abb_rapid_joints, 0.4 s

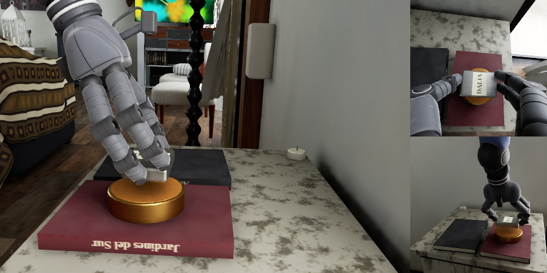R joints 10 131 -59 135 -23 -25 -116, 361 -763 96, 31 -39 -87, -71 -70 6, 71, tips 0 -47 177, 15 42 178, -15 50 178. Torso joints 444. Camera 100 -1130 238, 67 69 -26, 73 -69 4
MoveAbsJ [10.1,131.3,-58.9,135.3,-22.9,-24.9,-116.3], vmax, fine, tool0;
g_MoveTo 70.8;
Set_thumb [0.0,-47.1,176.6];
Set_index [15.2,42.4,177.6];
Set_middle [-15.2,49.9,178.1];
Set_torso [444.0];

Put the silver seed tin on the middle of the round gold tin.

MoveAbsJ [9.8,129.0,-60.1,135.1,-22.2,-27.3,-117.3], vmax, fine, tool0;
g_MoveTo 56.3;
Set_thumb [0.0,-37.0,175.5];
Set_index [15.2,38.2,177.7];
Set_middle [-15.2,37.9,177.1];
